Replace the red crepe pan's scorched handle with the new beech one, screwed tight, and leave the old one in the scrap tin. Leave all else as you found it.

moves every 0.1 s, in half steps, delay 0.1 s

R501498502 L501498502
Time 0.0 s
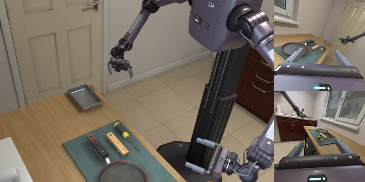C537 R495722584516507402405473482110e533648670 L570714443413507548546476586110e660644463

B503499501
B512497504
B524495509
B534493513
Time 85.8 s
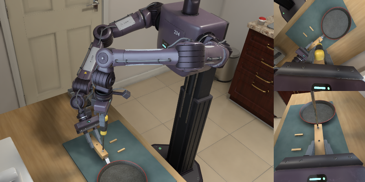C537 R473749476544568441420500440029e472660579 L481702465500600500495500400029e553613455

L501498504500434500500
hold
hold
L501496502500500500500
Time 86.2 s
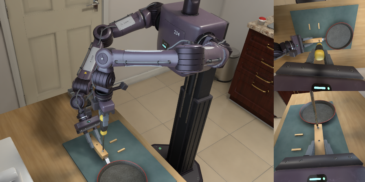C537 R473749476544568441420500440029e472660579 L481702465500600500545500411029e553614454

L501498502
L501506502
L501512502500508500500
L502510500500548500500e491492510
L504504501500592500500e492480515
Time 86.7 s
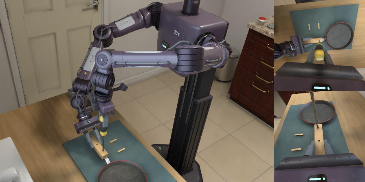C537 R473749476544568441420500440029e472660579 L481703465500600500543500410029e553615454

L504502501500610500500
L502502500498612500500
L502502500498614500500
L502502500500614500500
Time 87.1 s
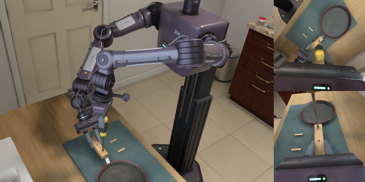C537 R473749476544568441420500440029e472660579 L481703465500600500468500405029e553610457

L502502500500614500500e490502508
L501502502498614500500e491508504
L501502502498612500500e490506506
L502502500500612500500e491506504
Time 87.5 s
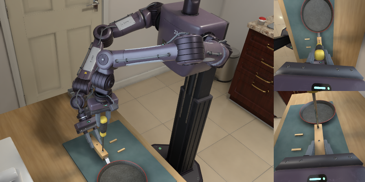C537 R473749476544568441420500440029e472661579 L481704465500600500406500465029e552608458

L502502500500614500500e490504506
L501502502500614500500e490504506
L501502502498614500500e491508502
L501502504498614500500e491508502
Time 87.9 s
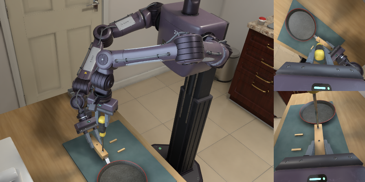C537 R473749476544568441420500440029e472661579 L480704465500600500413500549029e552608459

L501502502500612500500e493506502
L503502503500614500500e493506502
L503502503500614500500e495504503
L503502503500614500500e493506502
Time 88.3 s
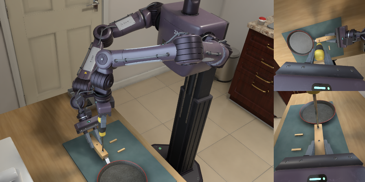C537 R473749476544568441420500440029e472660579 L480704465500600500482500598029e552609458

L503502503500612500500e493504502
L503502503500612500500e495502503
L503502503500614500500e496506501
L505500503500606500500
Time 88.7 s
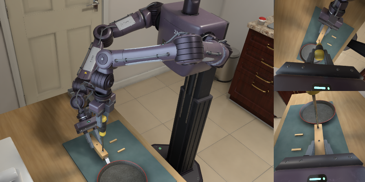C537 R473749476544568441420500440029e472660579 L480704466500600500563500577029e552608458

L504492501500566500500
L503486503500514500500
L501488502500454500500
R501498502500500500500 L500494502500408500500
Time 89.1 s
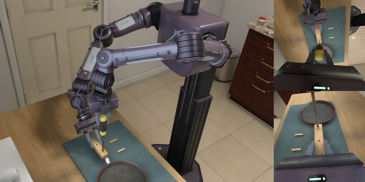C537 R473749476544568441420500440029e472660579 L481702466500600500592500539029e552607459

L502498500500390500500
L500498500498388500500e493520496
L502498500498388500500
L502498500500386500500e492512500
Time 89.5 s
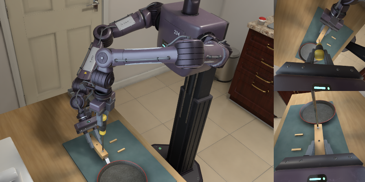C537 R473749476544568441420500440029e472660579 L480702465500600500539500592029e552611457

L502498500500386500500
L502496500500388500500e493502504
L502498500500386500500
L502498500498386500500e493504504
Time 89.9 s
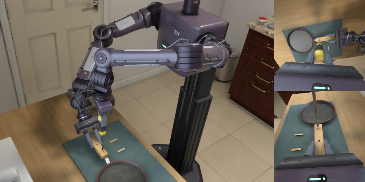C537 R473749476544568441420500440029e472660579 L480702465500600500454500589029e552613456

L504500501500386500500e495500505
L503498503500388500500e494496507
L504498501500388500500e495500505
L504496501498386500500e495504503
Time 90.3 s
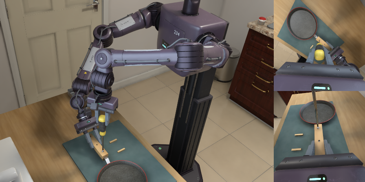C537 R473749476544568441420500440029e472660579 L480702465500600500402500522029e552613456

L505498503500386500500e493500504
L503498503500386500500
L503498503500386500500e493504502
L505500503500386500500e493502504
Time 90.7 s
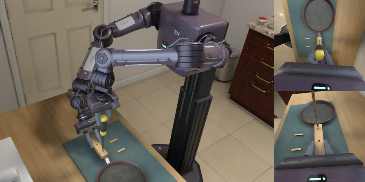C537 R473749476544568441420500440029e472660578 L481702465500600500421500439029e553613455

L503498505500388500500e495500505
L503498505500388500500e493502504
L503496505500386500500e493502504
L503498505500394500500
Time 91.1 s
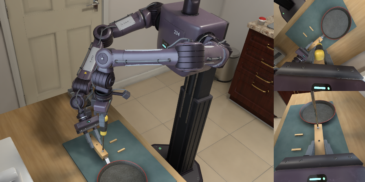C537 R473749476544568441420500440029e472660578 L481702465500600500495500400029e553613455

L501498502500434500500
hold
hold
L503498503500500500500
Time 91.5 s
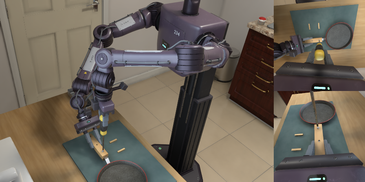C537 R473749476544568441420500440029e472660579 L481702465500600500545500411029e553614454

hold
L501500502
L501506504
L501512504500508500500e490504506
L501510502500548502500e491492510
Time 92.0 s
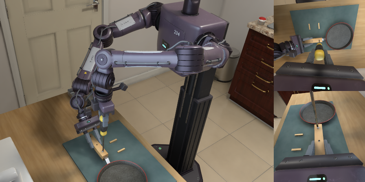C537 R473749476544568441420500440029e472660579 L481703465500600500544500410029e553615454

L502502500500592500500e492482515
L502502500500610500500
L502502500500614500500
L502502500500614500500
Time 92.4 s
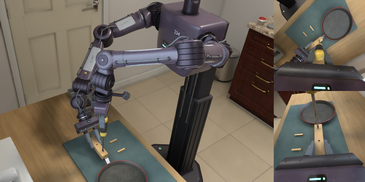C537 R473749476544568441420500440029e472660578 L481704465500600501478500403029e553611456

L502502500500612500500
L501502502498612500500e490500508
L501502502498614500500e489510503
L500502500500614500500
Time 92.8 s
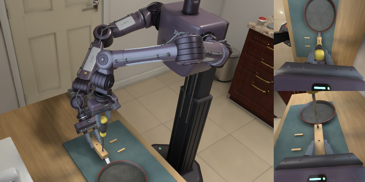C537 R473749476544568441420500440029e472660578 L481704465500600500411500454029e552608458

L500502500500614500500e491508504
L501502502500614500500
L501502502500612500500e493504502
L501502504500612502500e494510499
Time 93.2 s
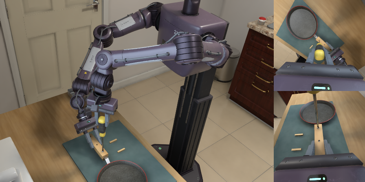C537 R473749476544568441420500440029e472661579 L480704465500600500408500539029e551608459

L501502502500614502500
L501502502500614500500e495504503
L503502505498614500500e492512500
L503502505500612500500
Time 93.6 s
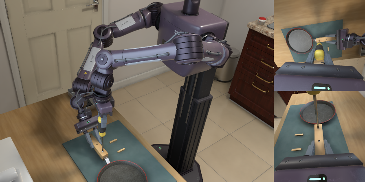C537 R473749476544568441420500440029e472660578 L480704465500600500471500596029e551608459

L503502503500612500500e496504501
L503500503500614502500e497510497
L504502501500614500500e496506501
L504502501500614500500e494508500
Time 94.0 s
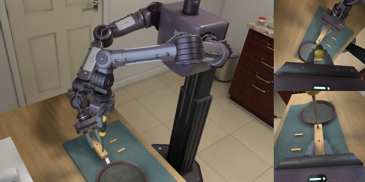C537 R473749476544568441420500440029e472661578 L480704466500600500555500584029e552608458

L503500503500606500500
L503492503500564500500
L501486502500514500500
L501486502500454500500
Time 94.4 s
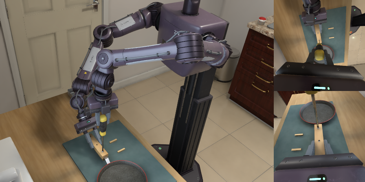C537 R473749476544568441420500440029e472660578 L480703466500600500593500537029e552607459

L501494502500408500500
L502498500500390500500e493520494
L500498500500388500500
L500498500500386500500
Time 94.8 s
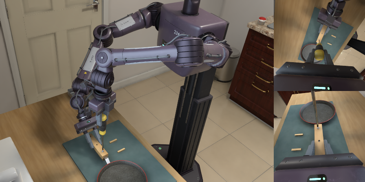C537 R473749476544568441420500440029e472660579 L480702466500600500558500582029e552610457

L502498500498386500500e492516498
L502498500498388500500e491506504
L502498500500388500500e492500506
L502498500500386500500e493504504
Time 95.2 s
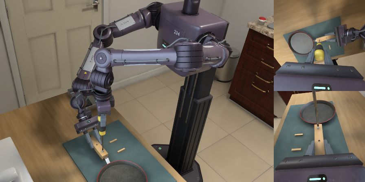C537 R473749476544568441420500440029e472660578 L480702465500600500464500593029e552613456

L504498501500386500500e493502504
L504498501500388500500
L504498501498388500500e495504503
L504498501500386500500e492498506
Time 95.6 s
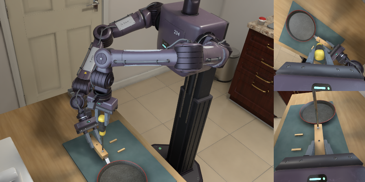C537 R473749476544568441420500440029e472660578 L480702465500600500410500543029e552613455

L503498503500386500500e495500505
L503498503500386500500e495500505
L505498503500386500500e493504502
L505498503500388500500e493502504
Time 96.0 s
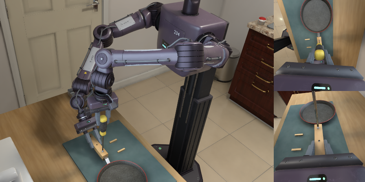C537 R473749476544568441420500440029e472660579 L481702465500600500414500448029e553613456

L503498503500388500500
L503496505500386500500e493502504
L503498505500386500500e492498506
L503498505500388500500e493502504
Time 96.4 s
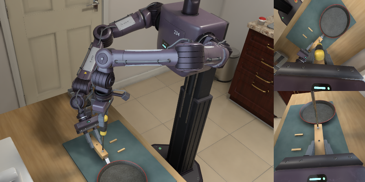C537 R473749476544568441420500440029e472660579 L481702465500600500485500401029e553613455

L503498503500394500500
L501498502500434500500
hold
hold
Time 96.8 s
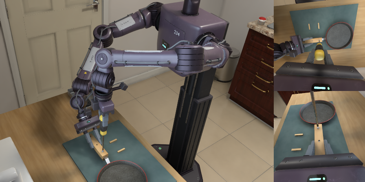C537 R473749476544568441420500440029e472660579 L481702465500600500545500411029e553614455

L503498503500500500500
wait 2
L501506502
L501514502500508500500
L501510502500548500500e491492510
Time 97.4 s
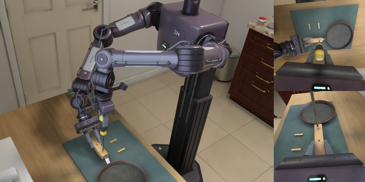C537 R473749476544568441420500440029e472660579 L481703465500600500545500411029e553615454

L502502500500590500500e492478516
L502502500500610500500
L502502500498614500500
L501502502498614500500
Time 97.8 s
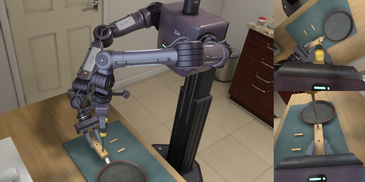C537 R473749476544568441420500440029e472661579 L481704465500600501500501400029e552611456

L502502500500614500500
L502502500500614500500e493502504
L501502502500614500500e491508502
L501502502500612500500e491506504
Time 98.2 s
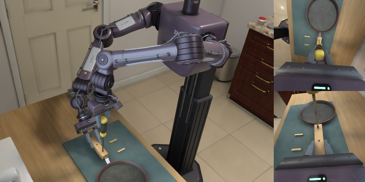C537 R473749476544568441420500440029e472661578 L481704465500600500416500445029e552609458

L501502502500612500500e493506504
L501502502500614500500e493504504
L501502502500614500500e491506504
L501502502500614500500e491506504
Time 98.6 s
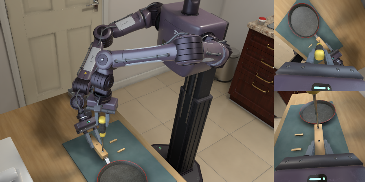C537 R473749476544568441420500440029e472661579 L480704465500600500404500529029e552609458

L501502504500614500500e493504504
L503502505500612502500e493506502
L503502505500614502500e494510499
L503502503500614500500
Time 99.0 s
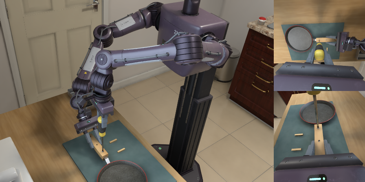C537 R473749476544568441420500440029e472661579 L480704465500600500461500592029e551609459

L503502503500612500500e493504502
L503502503500612500500e494510499
L503502503500614500500e493506502
L503502503500614500500e495506503
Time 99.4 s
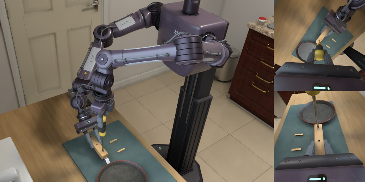C537 R473749476544568441420500440029e472660578 L480704466500600500545500589029e551609458

L503500503500606500500
L504492501500564500500
L503486503500514500500
L501488502500454500500
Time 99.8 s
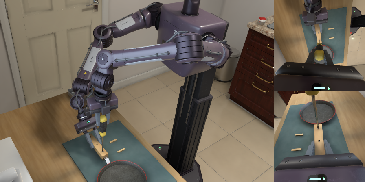C537 R473749476544568441420500440029e472661579 L480704466500600500593500538029e552607459

L500494502500408500500
L502498500500390500500
L502498500498388500500e494522492
L502498500498388500500
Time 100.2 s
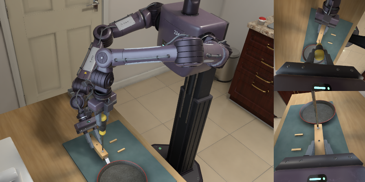C537 R473749476544568441420500440029e472661579 L480702466500600500558500582029e552611457

L501498502500386500500e492514500
L502498500500386500500e493508502
L502496500500388500500e492500506
L502498500498386500500e493502504
